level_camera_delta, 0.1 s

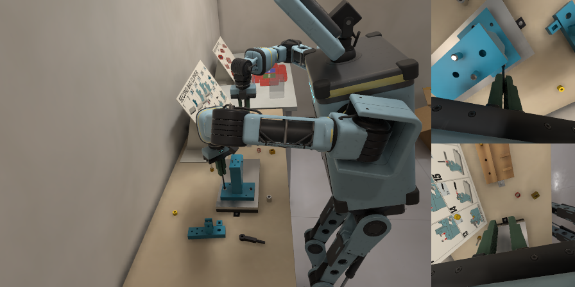R 66 631 1309, 0 100 0, 99 0 -15, 21. L -53 716 974, 4 100 0, -85 3 -53, 5. Base. Camera 851, -6 52 86, 99 11 0

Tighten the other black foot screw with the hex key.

R500500500 L500502500503553499496 B500500500
